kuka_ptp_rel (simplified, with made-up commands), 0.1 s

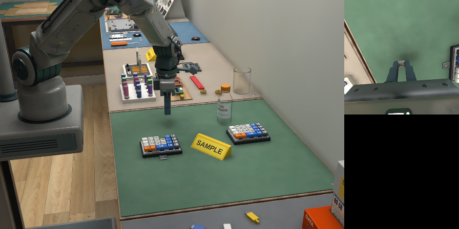R joints -134 -46 -119 127 -60 46 65, 454 18 44, -1 0 -100, -15 -99 0, 16. Torso joints 478. Base. Camera 249 -1245 652, 15 88 -44, 98 -18 -2

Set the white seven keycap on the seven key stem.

PTP_REL {A1 1.63, A2 1.36, A3 -0.60, A4 0.62, A5 1.24, A6 -1.00, A7 3.78}
GRIP(10.9)
